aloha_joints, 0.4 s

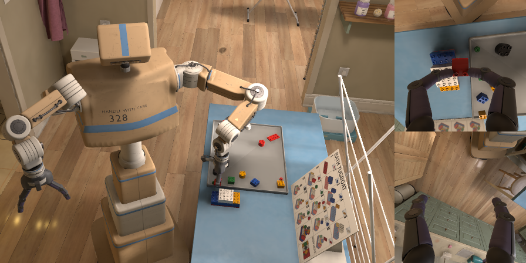R joints 133 -12 115 86 78 42 110, 407 -394 367, 0 0 -100, 0 100 0, 126, tips 0 -74 146, 0 74 147. L joints 86 50 -109 118 -71 -13 124, 303 313 80, -1 0 -100, -84 54 1, 25, tips 0 22 130, 0 -20 131. Torso joints 607. Base. Camera 1354 -312 1431, -68 33 -66, 40 92 5
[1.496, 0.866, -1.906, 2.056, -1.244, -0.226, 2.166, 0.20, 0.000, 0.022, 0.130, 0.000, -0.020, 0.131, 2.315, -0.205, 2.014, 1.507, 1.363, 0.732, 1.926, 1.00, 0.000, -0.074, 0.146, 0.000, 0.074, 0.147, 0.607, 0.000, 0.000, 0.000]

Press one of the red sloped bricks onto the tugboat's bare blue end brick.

[1.459, 0.760, -1.890, 1.939, -1.219, -0.223, 2.221, 0.08, 0.000, 0.014, 0.126, 0.000, -0.008, 0.125, 2.315, -0.205, 2.014, 1.509, 1.364, 0.732, 1.925, 1.00, 0.000, -0.074, 0.146, 0.000, 0.074, 0.147, 0.608, 0.000, 0.000, 0.000]
